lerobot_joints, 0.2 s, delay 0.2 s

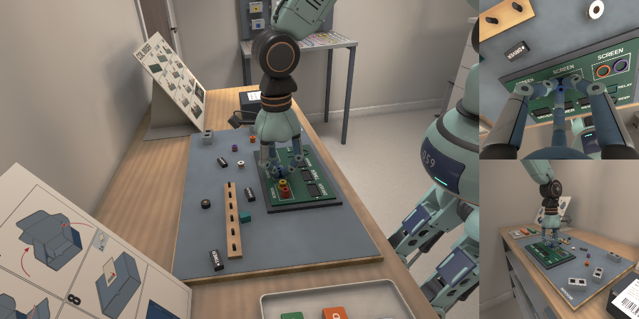R joints -5 31 105 -1 37 146, 477 48 45, 0 0 -100, -76 -65 0, 9, tips 0 -10 146, 13 7 146, -11 7 146. Torso joints 289. Base. Camera 567 591 417, -1 -85 -52, -99 7 -9
{"j1.pos": -5.5, "j2.pos": 31.1, "j3.pos": 104.6, "j4.pos": -0.9, "j5.pos": 37.5, "j6.pos": 145.6, "grip.pos": 6, "thumb_x.pos": 0.0, "thumb_y.pos": -9.9, "thumb_z.pos": 145.7, "index_x.pos": 12.5, "index_y.pos": 7.2, "index_z.pos": 145.7, "middle_x.pos": -11.0, "middle_y.pos": 6.8, "middle_z.pos": 145.7, "t1.pos": 289.5, "forward.pos": 0.0, "left.pos": 0.0, "turn_left.pos": 0.0}

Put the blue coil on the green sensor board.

{"j1.pos": -5.5, "j2.pos": 31.1, "j3.pos": 104.7, "j4.pos": -0.9, "j5.pos": 37.4, "j6.pos": 145.6, "grip.pos": 5, "thumb_x.pos": 0.0, "thumb_y.pos": -10.9, "thumb_z.pos": 145.7, "index_x.pos": 13.7, "index_y.pos": 8.2, "index_z.pos": 145.8, "middle_x.pos": -12.1, "middle_y.pos": 7.8, "middle_z.pos": 145.8, "t1.pos": 289.5, "forward.pos": -0.1, "left.pos": 0.0, "turn_left.pos": 0.0}
